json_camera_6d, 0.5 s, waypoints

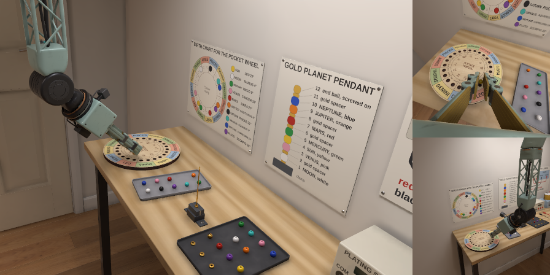R -240 30 1120, 45 48 76, 70 34 -63, 12. Base. Camera 564, 8 -91 -41
{"arm": {"position": [-0.240, 0.030, 1.120], "rotation": [0.554, -0.812, 0.185, 0.703, 0.337, -0.626], "gripper": 0.012}, "base": [0.000, 0.000, 0.000]}

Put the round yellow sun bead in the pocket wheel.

{"arm": {"position": [-0.241, 0.049, 1.128], "rotation": [0.555, -0.812, 0.179, 0.702, 0.341, -0.625], "gripper": 0.009}, "base": [0.000, 0.000, 0.000]}
